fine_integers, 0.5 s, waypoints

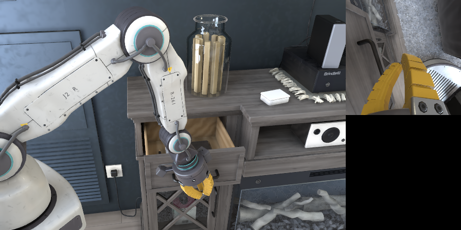R 456 -219 60, 32 -18 -93, -69 -71 -10, 4. Camera -72 -515 694, 68 52 -52, 61 -80 -1
45628,-21901,6000,28140,-11727,5689,385

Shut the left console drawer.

49744,-17868,4568,28416,-11893,6345,60
